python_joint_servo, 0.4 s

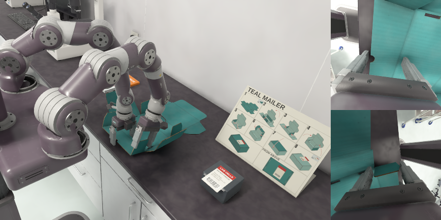R joints -12 60 16 79 0 51 -79, 402 -117 58, -43 -8 -90, -90 0 43, 76. L joints -29 54 24 89 4 15 -65, 384 2 17, -4 0 -100, 100 0 -4, 93. Torso joints 784. Base. Camera -147 -770 838, 59 58 -57, 75 -66 10
right.servo_j([-0.205, 1.049, 0.281, 1.376, 0.007, 0.883, -1.387])
right.gripper.move(0.076)
left.servo_j([-0.510, 0.949, 0.420, 1.558, 0.075, 0.254, -1.129])
left.gripper.move(0.093)
torso.move(0.784)
base.move(0.000, 0.000, 0.000)

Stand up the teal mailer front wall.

right.servo_j([-0.198, 1.054, 0.266, 1.349, 0.010, 0.893, -1.387])
right.gripper.move(0.075)
left.servo_j([-0.503, 0.981, 0.411, 1.525, 0.114, 0.299, -1.181])
left.gripper.move(0.094)
